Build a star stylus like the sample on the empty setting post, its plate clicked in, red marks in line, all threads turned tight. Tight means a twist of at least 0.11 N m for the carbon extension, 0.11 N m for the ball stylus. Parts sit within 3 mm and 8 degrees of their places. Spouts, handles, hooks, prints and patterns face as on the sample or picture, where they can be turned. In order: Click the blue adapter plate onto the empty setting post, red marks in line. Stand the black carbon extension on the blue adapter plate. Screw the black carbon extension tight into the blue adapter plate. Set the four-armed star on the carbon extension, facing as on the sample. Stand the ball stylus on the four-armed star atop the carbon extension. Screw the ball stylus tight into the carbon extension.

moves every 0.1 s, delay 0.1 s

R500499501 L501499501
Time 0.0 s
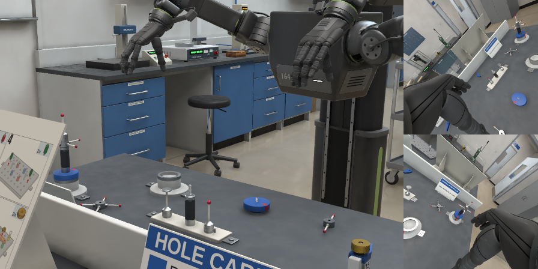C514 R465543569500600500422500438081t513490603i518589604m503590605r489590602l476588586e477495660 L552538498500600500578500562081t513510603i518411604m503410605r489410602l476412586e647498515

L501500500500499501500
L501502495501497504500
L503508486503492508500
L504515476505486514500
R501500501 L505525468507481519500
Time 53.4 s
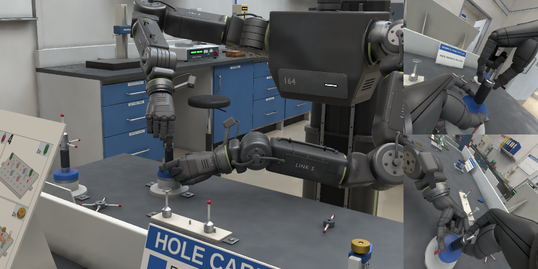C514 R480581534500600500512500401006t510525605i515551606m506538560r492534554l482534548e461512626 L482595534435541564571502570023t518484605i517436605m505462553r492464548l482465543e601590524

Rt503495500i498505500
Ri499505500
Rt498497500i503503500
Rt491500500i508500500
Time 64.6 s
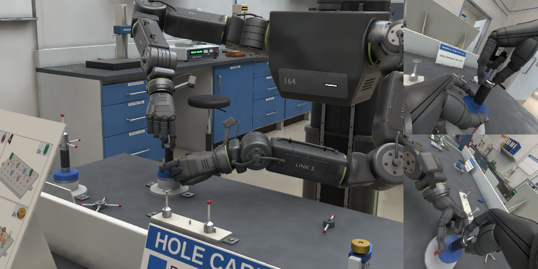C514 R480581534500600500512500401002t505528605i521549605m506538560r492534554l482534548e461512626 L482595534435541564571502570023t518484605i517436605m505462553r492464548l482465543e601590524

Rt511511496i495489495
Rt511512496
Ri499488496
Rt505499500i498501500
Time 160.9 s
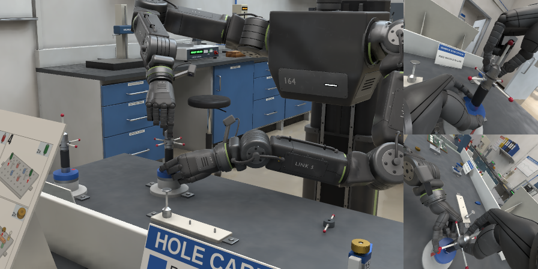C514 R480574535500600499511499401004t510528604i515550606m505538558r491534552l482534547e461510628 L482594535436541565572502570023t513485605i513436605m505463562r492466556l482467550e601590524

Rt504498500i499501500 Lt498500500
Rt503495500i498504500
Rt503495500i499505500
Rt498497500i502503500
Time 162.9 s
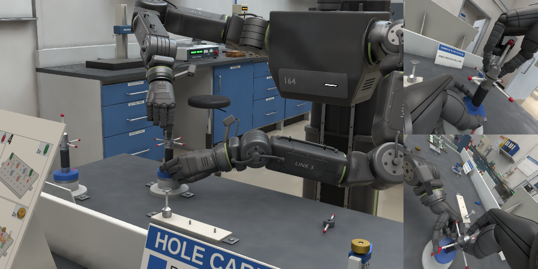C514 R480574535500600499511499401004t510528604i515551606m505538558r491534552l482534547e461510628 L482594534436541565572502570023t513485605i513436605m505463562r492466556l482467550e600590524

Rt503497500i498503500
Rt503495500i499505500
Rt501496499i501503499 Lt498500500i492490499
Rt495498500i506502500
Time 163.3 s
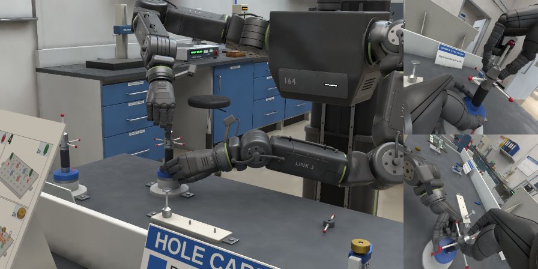C514 R480574535500600499511499401009t513524604i513553606m505538558r491534552l482534547e461510628 L482594534436541565572502570023t513485605i513436606m505463562r492466556l482467550e601590524

Rt489502500i510498500 Li492490498
Rt488505500i511495500
Rt493507500i507494500
Rt501509499i500491498
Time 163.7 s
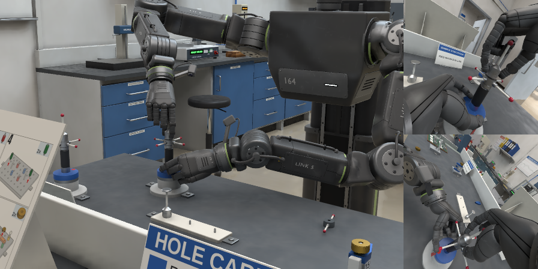C514 R480574535500600499511499401009t505524604i522553606m505538558r491534552l482534547e461510628 L482594534436541565572502570024t513486605i513436605m505463562r492466556l482467550e601590524

Rt507512499i494488497
Rt510513497i493486495
Rt510507499i495489497
Rt510507498i496490496
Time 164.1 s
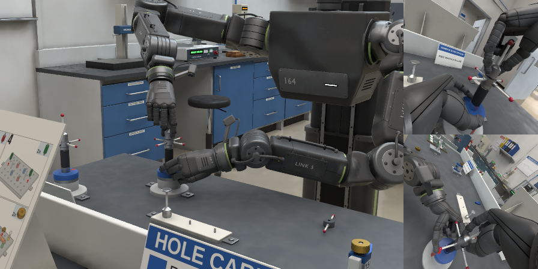C514 R480574535500600499511499401000t504531604i522548606m505538558r491534552l482534547e461510628 L482594535436541565572502570024t513486605i513436605m505463562r492466556l482467550e600590524

Lt498499499
Rt510509497i495489495
Rt510510496
Ri496488495
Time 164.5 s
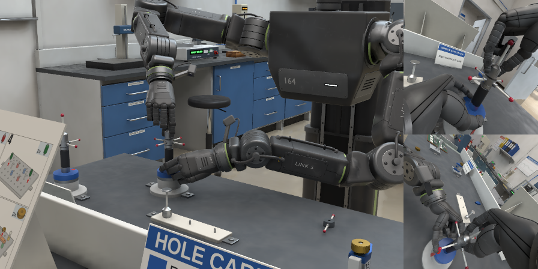C514 R480574535500600499511499401001t507530604i520549606m505538558r491534552l482534547e461510628 L482594534436541565572502570023t513485604i513436605m505463562r492466556l482467550e600590524

Ri497487495
Rt509512496
hold
Rt504498500i497502500
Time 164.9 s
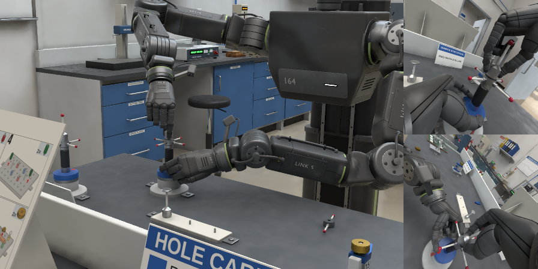C514 R480574535500600499511499401004t510528604i515551606m505538558r491534552l482534547e461510628 L482594534436541565572502570023t513486604i513436605m505463562r492466556l482467550e600590524

Rt504495500i498505500
Rt503495500
Rt498497499i503503499 Lt498499500
Rt491500500i508499500
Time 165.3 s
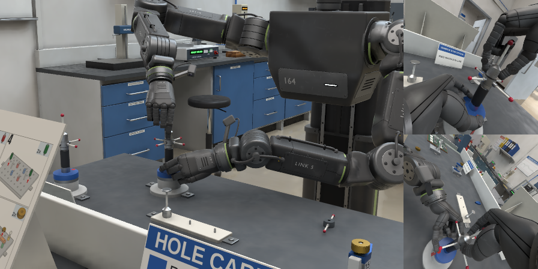C514 R480574535500600499511499401010t514524604i513554606m505538558r491534552l482534547e461510628 L482594535436541565572502570024t513486604i513436605m505463562r492466556l482467550e600590524

Rt488504500i511496500 Lt498499501
Rt490506500i509494500
Rt497508500i503493499
Rt505511499i497489497
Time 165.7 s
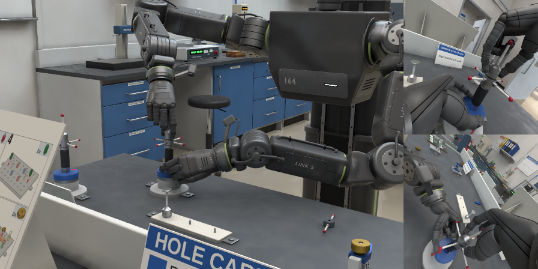C514 R480574535500600499511499401007t503526604i524552606m505538558r491534552l482534547e461510628 L482594535436541565572502570023t513485605i513436605m505463562r492466556l482467550e600590524

Rt510513498i494487496
Rt511508498i494489496
hold
Rt510507498
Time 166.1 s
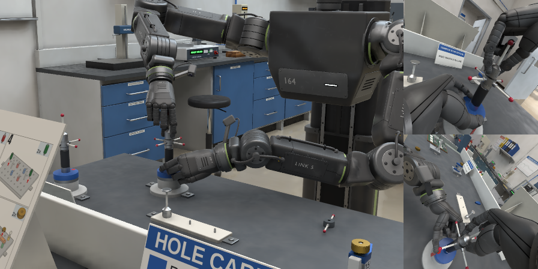C514 R480574535500600499511499401000t505532604i523548606m505538558r491534552l482534547e461510628 L482594535436541565572502570023t513485605i513436605m505463562r492466556l482467550e600590524

Rt510508497i496489495 Lt499500499
Rt510509497i495489495
Rt510510496i495488495
Rt510511496 Li491490500
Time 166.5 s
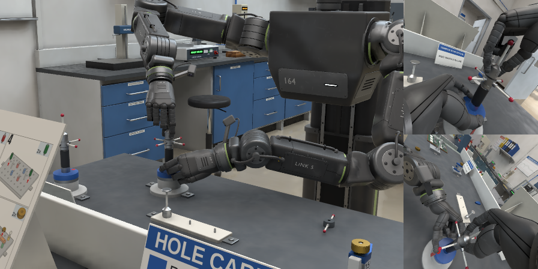C514 R480574535500600499511499401002t507529604i520549606m505538558r491534552l482534547e461510628 L482594534436541565572502570023t513485605i513436605m505463562r492466556l482467550e600590524

Ri498487495
Rt508513495
Rt504499500i498501500
Rt503496500i499504500
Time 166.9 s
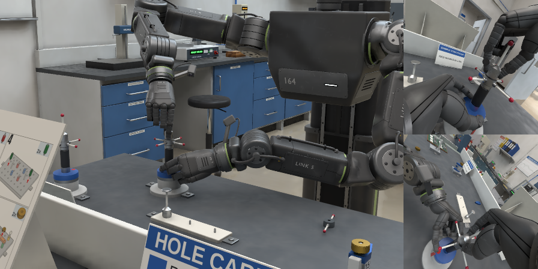C514 R480574535500600499511499401004t512527604i514550605m505538558r491534552l482534547e461510628 L482594534436541565572502570023t513486604i513437606m505463562r492466556l482467550e601590524

Rt502495500i499505500
Rt499497500i501503500 Li491489498
Rt493499500i506501500 Lt498500500
Rt489503500i511497500
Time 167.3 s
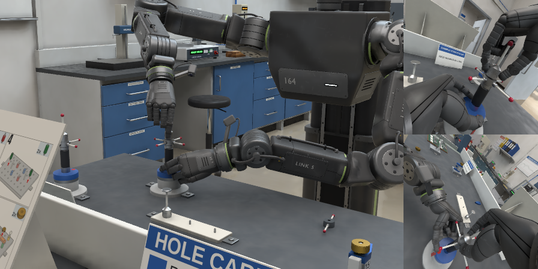C514 R480574535500600499511499401011t514523604i513555605m505538558r491534552l482534547e461510628 L482594534436541565572503570023t513485604i513436606m505463562r492466556l482467550e601590524

Rt488505500i511495500
Rt494507499i506494499 Li492489498
Rt502510499i499491498
Rt509513498i494487496
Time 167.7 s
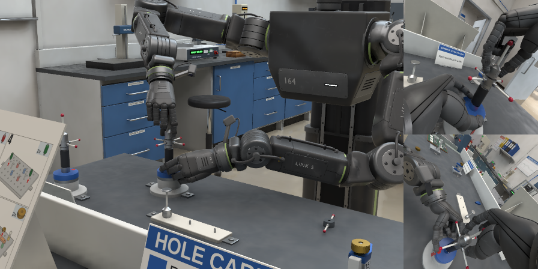C514 R480574535500600499511499401005t501527604i525551605m505538558r491534552l482534547e461510628 L482594534436541565572502570023t512485604i513436606m505463562r492466556l482467550e601590524

Rt510512498i493486496
Rt510507499i494489497
Rt510507498
Ri496489495
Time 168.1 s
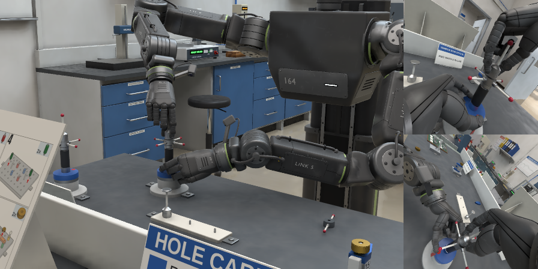C514 R480574535500600499511499401000t505531604i521549606m505538558r491534552l482534547e461510628 L482594535436541565572502570024t513485604i513436605m505463562r492466556l482467550e600590524

Rt510509497 Li492490499
Rt510510496i497488494 Lt499500501
Ri497488495
Rt509512496i497487495
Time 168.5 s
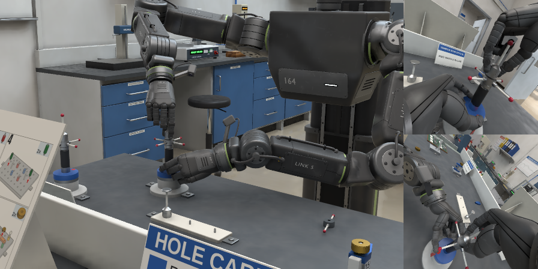C514 R480574535500600499511499401003t508529604i518550606m505538558r491534552l482534547e461510628 L482594535436541565572502570023t513485604i513436605m505463562r492466556l482467550e600590524

Rt509512495
hold
Rt504497500i499502500
Rt503494500i499505500 Lt499500499
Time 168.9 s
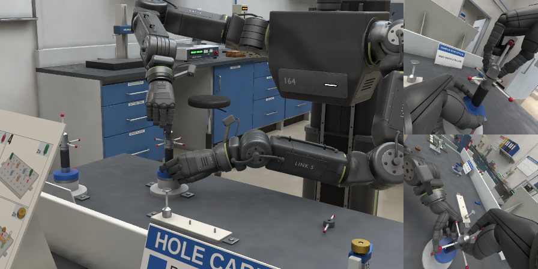C514 R479574535500600499511499401004t512528604i513551605m505538558r491534552l482534547e461511628 L482594535436541565572502570023t513485605i513436605m505463562r492466556l482467550e600590524

Rt501495500i500505500
Rt496497500i504502500
Rt490501500i509499500
Rt488504500i511495500
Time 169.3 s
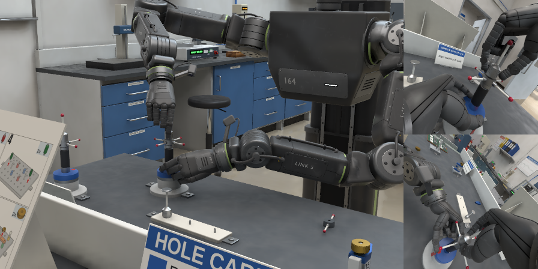C514 R480574535500600499511499401011t513523604i514555606m505538558r491534552l482534547e461510628 L482594535436541565572502570023t513485604i513436605m505463562r492466556l482467550e600590524

Rt491506500i508494499
Rt499509500i502492499 Lt498500500
Rt507512499i496489497 Li492491500
Rt510513498i493486496
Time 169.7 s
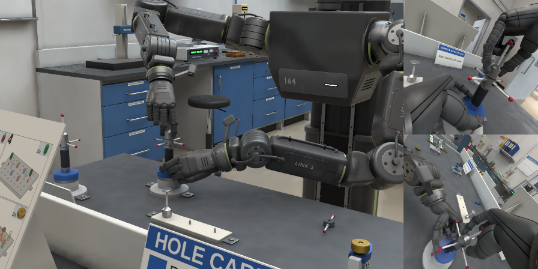C514 R480574535500600499511499401004t502528604i525550605m505538558r491534552l482534547e461510628 L482594535436541565572502570023t513485604i513436605m505463562r492466556l482467550e600590524

Rt510507498i494489496
Rt510507498
Rt510508498
Rt510509497i496489495
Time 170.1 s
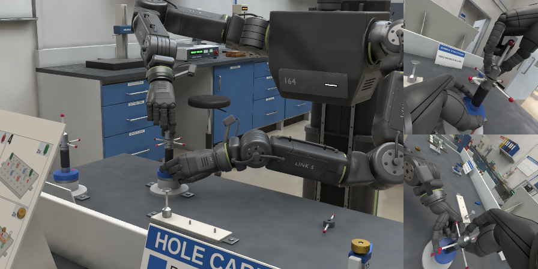C514 R480574535500600499511499401000t506530604i521549606m505538558r491534552l482534547e461510628 L482594534436541565572502570023t513486604i513436606m505463562r492466556l482467550e601590524

Rt510510496
Ri496488495
Rt510511496i497487495 Li492489499
Rt509512496i497487495
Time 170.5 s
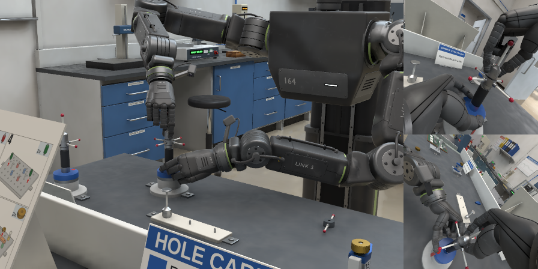C514 R480574535500600499511499401003t508529604i518550606m505538558r491534552l482534547e461510628 L482594534436541565572502570023t513486604i513437606m505463562r492466556l482467550e601590524

Li492489498
Rt504498500i498501500
Rt503495500i499504500
Rt503495500i500505500
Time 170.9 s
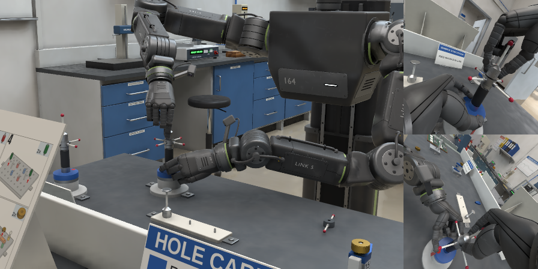C514 R479574535500600499511499401005t512527604i513551605m505538558r491534552l482534547e461511628 L482594534436541565572502570024t513486604i513436605m505463562r492466556l482467550e601590524

Rt498497500i502503500
Rt492500500i507501500
Rt488503500i511497500
Rt489505500i510495500
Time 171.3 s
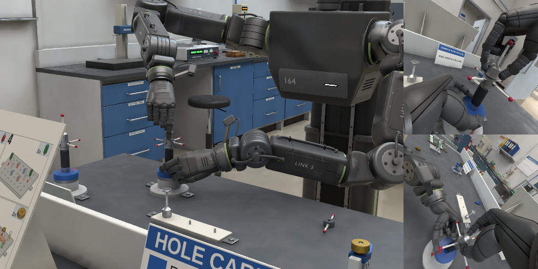C514 R480574535500600499511499401011t511523604i515555606m505538558r491534552l482534547e461510628 L482594535436541565572502570024t513485604i513436605m505463562r492466556l482467550e600590524

Rt496507499i505493499
Rt504511499i498490498
Rt510513498i494487496 Li492490500
Rt511508499
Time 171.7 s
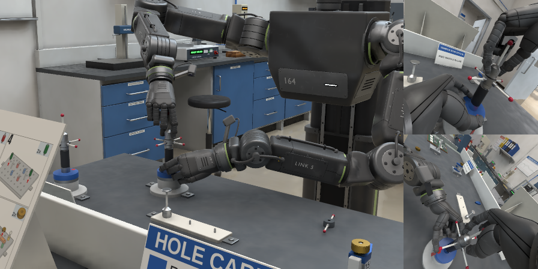C514 R480574535500600499511499401001t503530604i524549605m505538558r491534552l482534547e461510628 L482594535436541565572502570024t513485604i513436605m505463562r492466556l482467550e600590524

hold
R500501500t510507498i495489496
Rt510508497i495489495
Rt510509497i495489495
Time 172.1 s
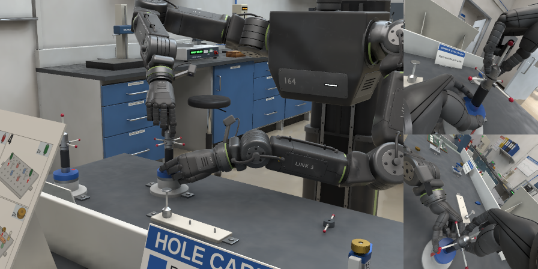C514 R480574535500600499511499401000t506531604i522549606m505538558r491534552l482534547e461510628 L482594534436541565572502570023t513486604i513436606m505463562r492466556l482467550e601590524

Rt510510496i496488495
Rt510511496i496488495
Ri497487495
Rt509513495
